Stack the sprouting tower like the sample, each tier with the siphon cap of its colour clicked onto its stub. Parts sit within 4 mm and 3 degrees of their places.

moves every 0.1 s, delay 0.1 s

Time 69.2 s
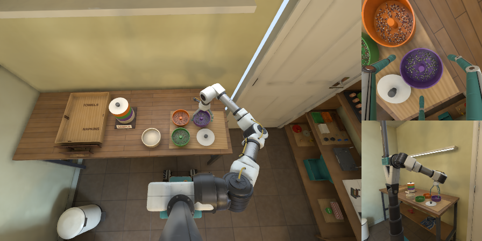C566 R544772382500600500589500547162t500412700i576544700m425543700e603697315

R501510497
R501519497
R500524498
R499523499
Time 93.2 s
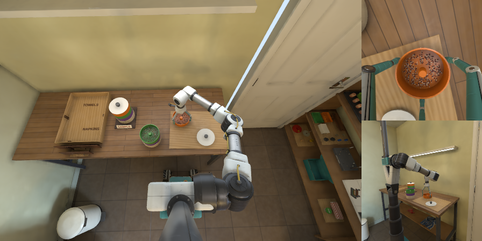C566 R502783382500600500573500568137t500428699i565538700m434540699e573697330

R495462494e505490503
R488453486500502500500
R480449477500505500500
R470453467500507500500
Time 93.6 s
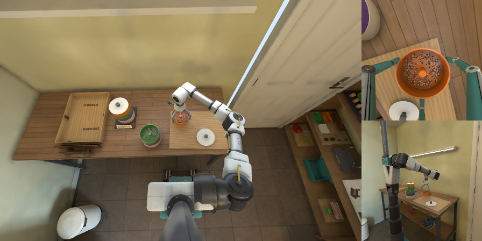C566 R500770379500600500574500567137t500428699i565538700m433540699e575694331

R463460459500508500500
R460465455500509500500
R459467453500510500500
R459468453500510500500
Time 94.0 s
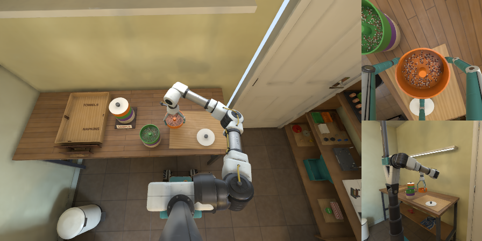C566 R488756366500600501580500560137t500428699i565538700m433540699e572690333

R459470454499510500500e472493507
R463474458499508500500e474487508
R468480464499507500500e478482509
R479492476500505500500e487484507
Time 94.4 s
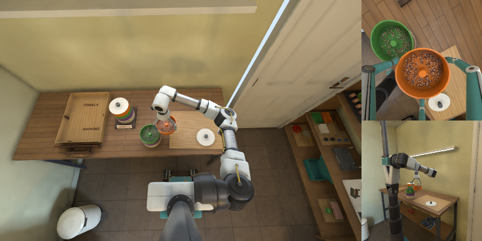C566 R475746351500600500586500550137t500428699i565538700m433540699e563688335

R489503487i482490502m518487502e494490504
hold
R500504499
R500500499
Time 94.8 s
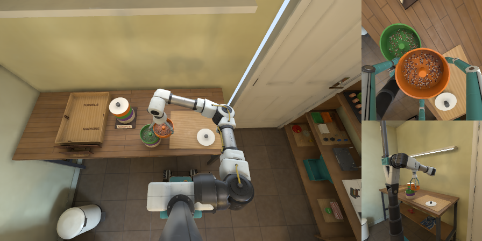C566 R472747346500600500588500547137t500428699i565539700m433539699e559684337

hold
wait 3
R494499498
R487499496
R474499493
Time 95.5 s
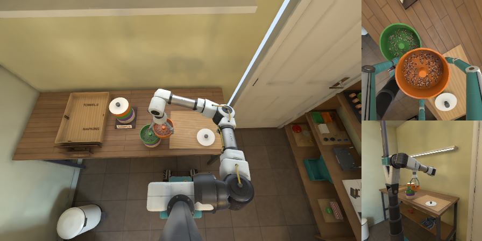C566 R471747346500600500588500547137t500428699i565539700m433539699e559684337

R462499491
R452499488
R447500487
R451504487i484489501
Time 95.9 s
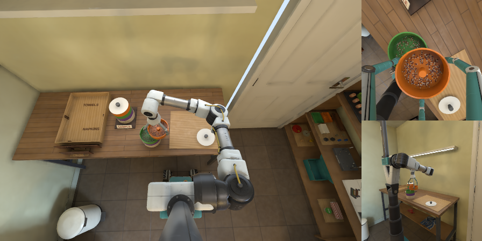C566 R460747344500600500588500547137t500428699i565539700m433539699e548684337

R460508489
R475511493
R488511496
R497511499
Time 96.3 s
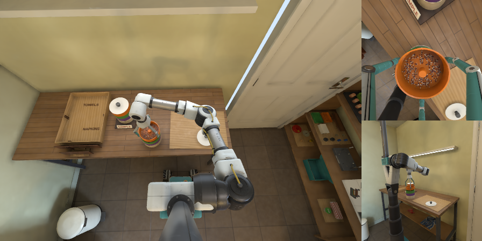C566 R447749340500600500588500547137t500428699i565538700m433539699e535684336

R500510499
R500508499
R500506499
hold
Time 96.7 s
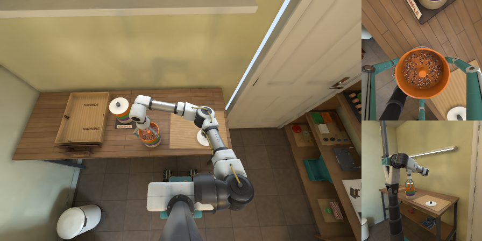C566 R446754340500600500588500547137t500428699i565538700m433539699e535685335

R500501498
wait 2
R499501499
Rt499511501i488492502m515491502
R499500499t500504501i496497501m505497501
R499499499t500499500i501500500m499500500
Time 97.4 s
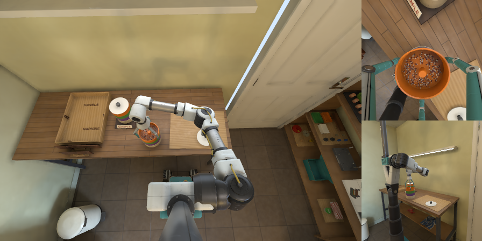C566 R445754340500600500588500547138t500428699i565538700m433540699e534686335

R499498499i501501500m498500500
R499497499t500498500i501501500m498501500
Rt500498500i502501500m498501500
R499496499t500493500i504502500m496502500
R500494499t500488500i509505500m492505500
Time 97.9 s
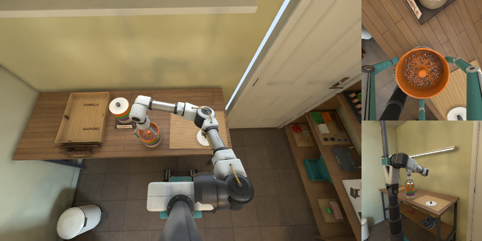C566 R445754340500600500588500547144t500425699i568540700m430541699e534686335

R500490499t500489500i508504500m493504500
R501484499i504502500m497501500
R502479499m501499500
R502480499
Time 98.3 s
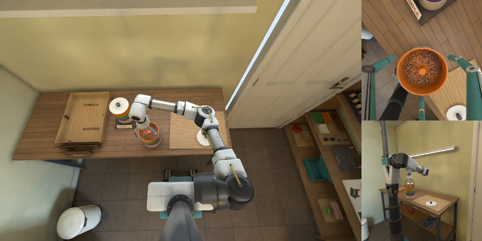C566 R446751340500600500588500547164t500413699i576544700m423545699e535684336

R501485499
hold
R499496499
hold
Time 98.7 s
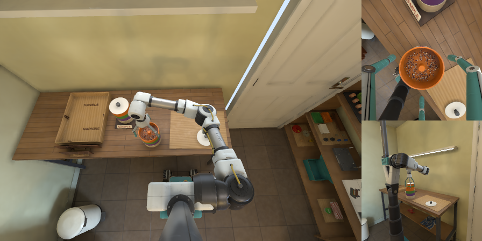C566 R447745340500600500588500547162t500412699i576544700m424544699e535681337

hold
R499494499t500506500i496497500m505497500
R501488499t500512500i491494500m510494500e501497501
R511483498502500500500t500513500i490494500m511494500e510496503
R525483497503500499500t500512500i490494500m511494500e523498504
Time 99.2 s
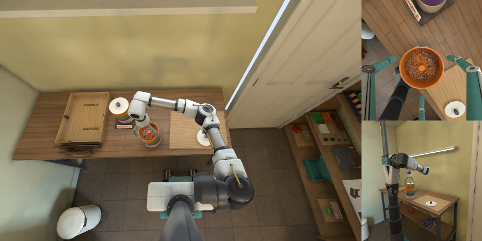C566 R447744340500600500588500547150t500419699i571541700m429541699e535681337

R543492496505500499500t500513500i490494500m511494500e541500505
R556502495506500500500t500513500i490494500m511493500
R565511494507500500500t500512500i490494500m511493500
R568514493508499499500t500512500i490494500m511493500
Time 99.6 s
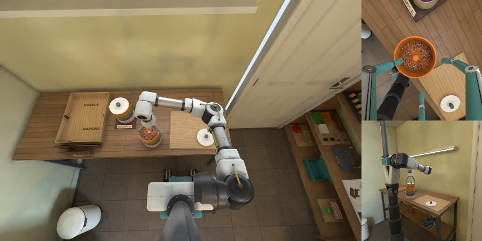C566 R459741340500600506588497547118t500436699i558533700m444533699e548681338

R568515493508499499500t500512500i490494500m511494500
R567515493507499499500t500512500i490494500m511494500
R566514494507500499500t500512500i490494500m511494500
R566514494507500499500t500512500i490494500m510494500
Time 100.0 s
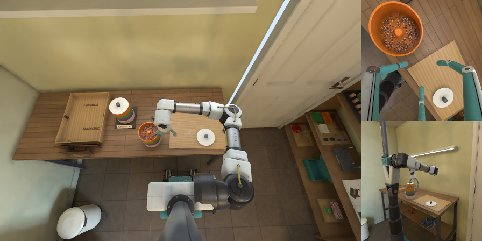C566 R483746339499599516588493548088t500451699i546526700m457525699e571682336

R566514494508500499500t500512500i489494500m510494500
R566515494508500499500t500512500i489494500m510494500
R566515494508500499500t500511500i489494500m510494500
R566514494508500499500t500505500i490494500m504498500
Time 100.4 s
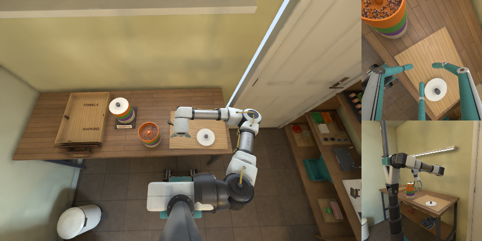C566 R503751338500597524588489547062t500465699i534520700m468518699e594682328

R566514494508500499500t500503500i495497500m504498500
R566514493507500499500
R566515493507500499500t500506498i495497498m507496498
R564515494507500499500t500501500i499500500m501499500
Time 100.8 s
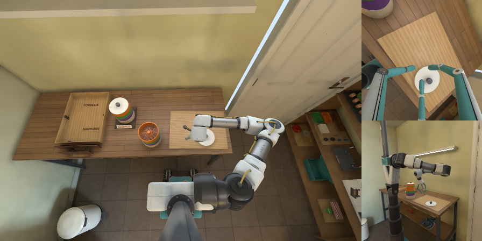C566 R529756337500594534587483546042t500473699i524514700m476514699e617679313

R553520495507500499500
R539525496505500499500t500497501
R520525498
R508520499
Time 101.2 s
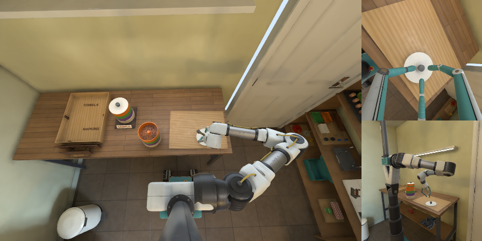C566 R547762336501591541587480544039t500475699i522513699m478513699e633676293

R500511499
hold
hold
R499499499
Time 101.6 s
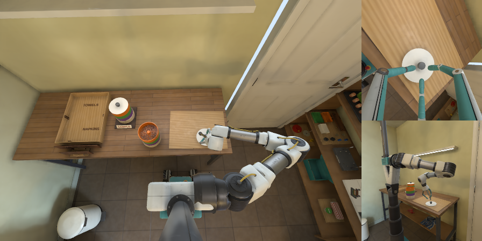C566 R551769336501591542587479544040t500474699i523513700m477513699e633677291

hold
hold
R499499499
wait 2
R499504501
R499510503
R499520507
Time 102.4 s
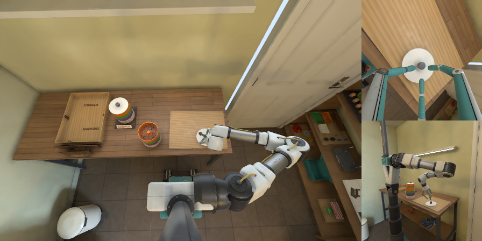C566 R551769336501591542587479544040t500474699i523513700m477513699e634677291

R499528511501500500500
R499530513
R499528511
R499521509
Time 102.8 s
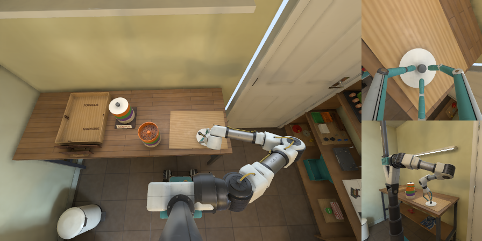C566 R551778340501591542587478544040t500474699i523513700m477513699e632681292

R500515506
R499508503
hold
hold
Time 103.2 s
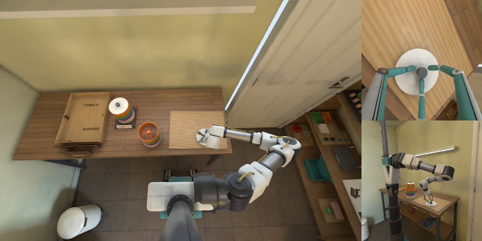C566 R551784343501590543587478544040t500474699i523513700m477513699e630684293

hold
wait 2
Rt500504500i496497500m504498500
hold
Rt500504500i496497500
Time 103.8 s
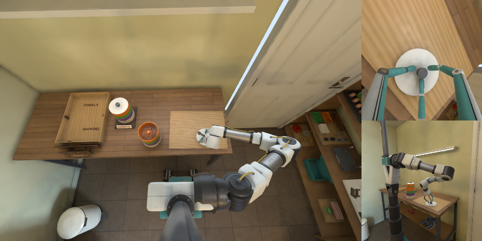C566 R551785343501590543587478544036t500476699i521512700m479512699e630684293

Rt500504500i495498500m504498500
Rt500504500i495498500m504498500
Rt500504500i495498500m504498500
Rt500502499i496497498m504498499
Rt500507498i489494496m510494497
Rt500512496i483490493m517490494
Rt500513496i482490493m518490493
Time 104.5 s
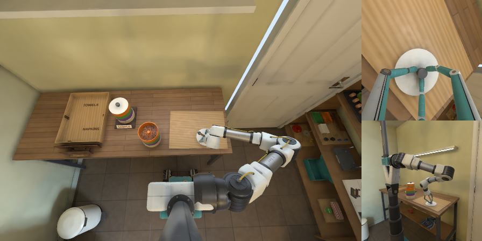C566 R551785343501590543587478544027t500480699i517509700m482510700e630684293

R498496499
R498492499500499500500
R493485499500498500500
R484479499500497500500
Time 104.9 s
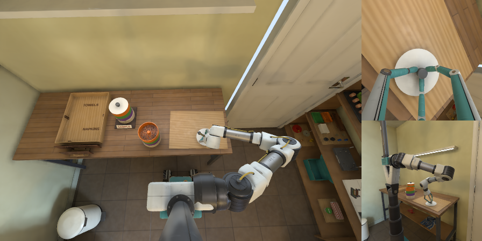C566 R551784343501590543587479544025t500481699i516509699m483509699e630684293

R470474499500495500500e491496517
R457470499499493500500e484499526
R449467498499491500500e477499533
R445466498499490500500
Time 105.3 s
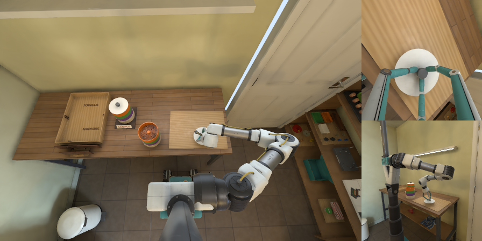C566 R542776343498591542585479549025t500481699i516509699m483509699e627683299

R444466497499489500500
R444466498500489500500
R444466498500490500500
R444466498500490500500
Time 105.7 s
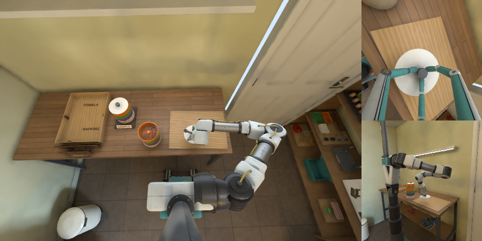C566 R523764342493591541578480559025t500481699i516509699m483509699e616683312

R444466498500490500500
R444466498500489500500
R444466497500489500500
R445467497500490500500
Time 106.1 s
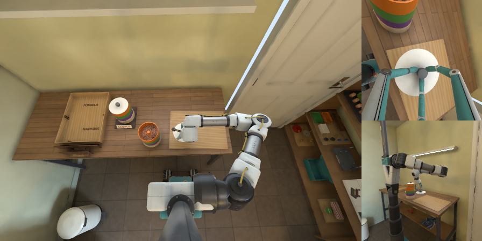C566 R504753341488591539570480569025t500481699i516509699m483509699e600682325

R445467497501490501500
R445467498501490501500
R449470498501490501500
R455476498501491501500
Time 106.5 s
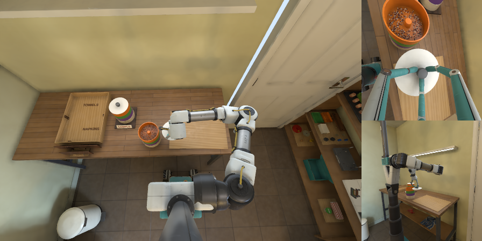C566 R485742341483591538561479577025t500481699i516509699m483509699e583678334

R467486498501494500500
R480498498i483492494
R492504499
R498505499500499501500
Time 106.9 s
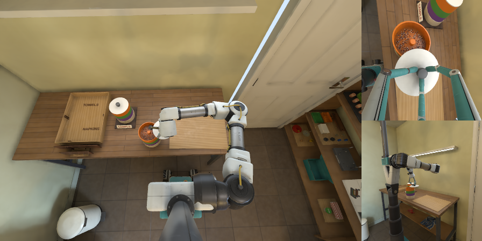C566 R473736340480591537554479581025t500481699i516509699m483509699e572676338

R500502499
hold
hold
hold
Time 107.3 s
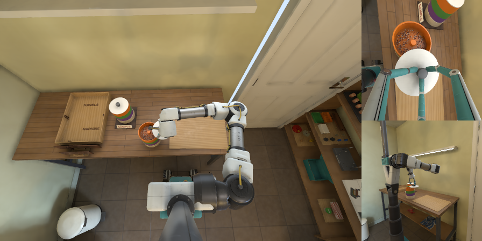C566 R472737340479590537554480582025t500481699i516509699m483509699e573677337

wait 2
R494499499
R487500498
R474501498
R462502498
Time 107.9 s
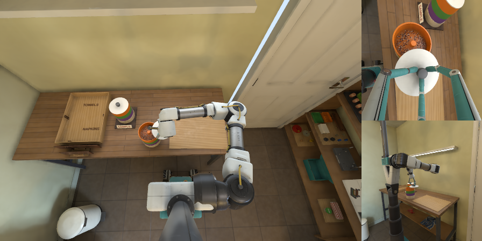C566 R470737340478590537554480582025t500481699i516509699m483509699e571677338

R451502498
R447503498
R451506498i483491494m518491493
R460509498
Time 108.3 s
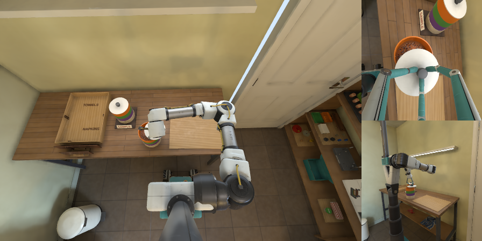C566 R456739340479591537554480582025t500481699i516509699m483509699e556677339

R475512499
R488512499
R497511499
R500509498
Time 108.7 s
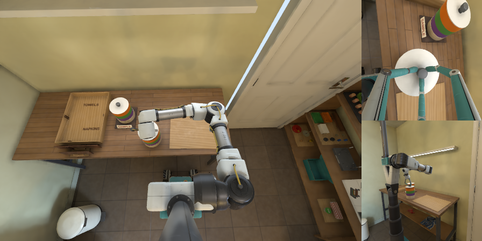C566 R446743340479591537554479582025t500481699i516509699m483510699e547679339

R500508499
R499507499
R499505499
hold
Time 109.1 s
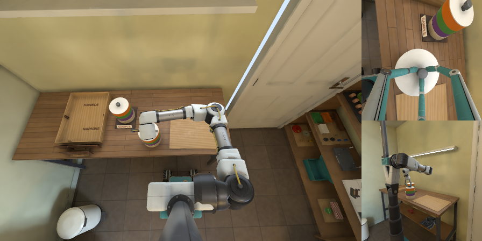C566 R446746340479590537554480582025t500481699i516509699m483510699e547681338

hold
hold
R499500499500500499500t500508498i487493496m513494496
R499498499t500503499i496498499m504498499
R499497499t500499500i501500500m499500500
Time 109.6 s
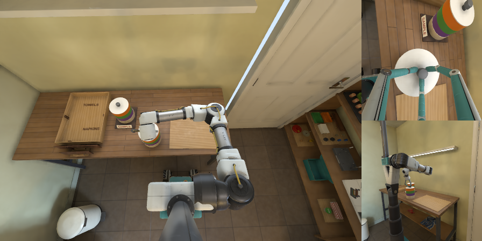C566 R446746340478590537554480582024t500482698i516509699m484509699e547681338

R499496499t500498500i501501500m499501500
Rt500498500i501501500m498501500
Rt500498500i502501500m498501500
Rt500498500m498501500
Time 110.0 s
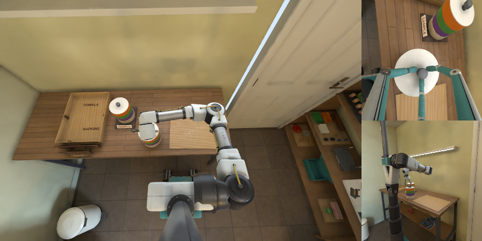C566 R446746340479591537554479582029t500480699i518510700m482510699e547681338

hold
Ri502501500
Rt500499501
Ri501501500m499501500
R499498499t500496501i502502500m497502500
R499495498t500491500i507504500m493505500
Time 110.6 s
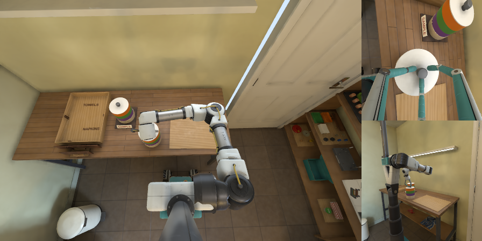C566 R446746340479591537554479582035t500477700i521512700m479512699e547681338

R500490496t500486500i512507500m489507500
R502480493t500483500i515508500m486508500
R505471489501500501500t500485500i513508500m486507500
R509464481505501503500m491505500
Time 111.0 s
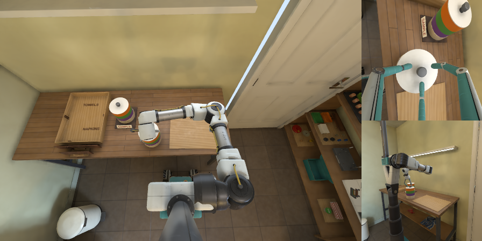C566 R447741339479591537554479582067t500459700i534520700m466520699e547679339

R513463473509500505500
R517466467513500507500
R519471465516500509500i501500500
R519475466516500509500e496478503
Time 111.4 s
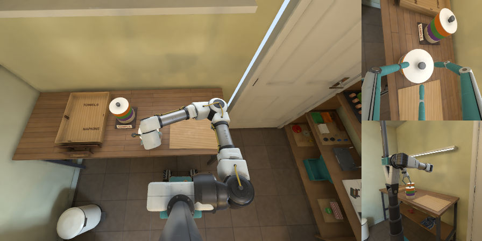C566 R451729331473584547555474579080t500453700i540523700m460523699e548673340

R516479469514500508500e488467503
R512484477511500506500e487464503
R507490484507500504500e489472501
R503495492e494483500
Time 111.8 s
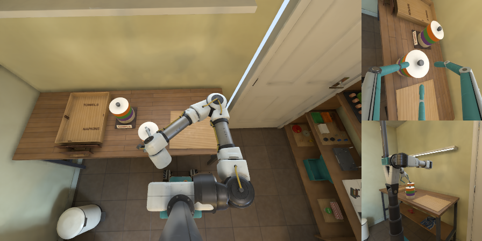C566 R456721322465572560558467574080t500453700i540523700m460523699e545664342

Re499494500
hold
hold
hold
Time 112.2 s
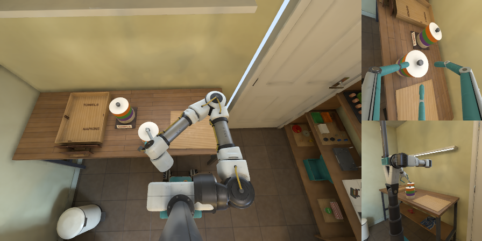C566 R457720321464571561559466574080t500453700i540523700m460523699e543660342

hold
hold
hold
hold
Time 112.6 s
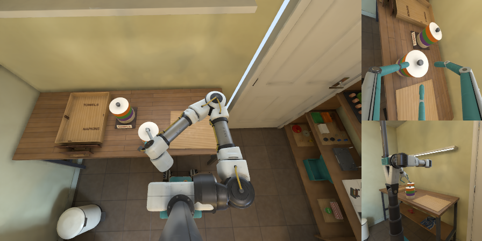C566 R457721321464571561559466574080t500453700i540523700m460523699e543660342

hold
hold
hold
hold
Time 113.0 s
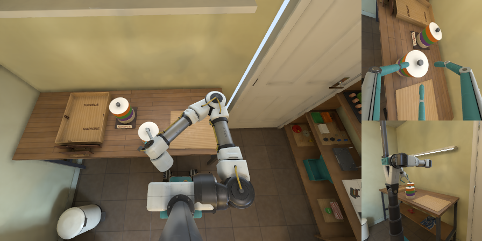C566 R457721321464571561559466574080t500453700i540523700m460523699e543660342

done
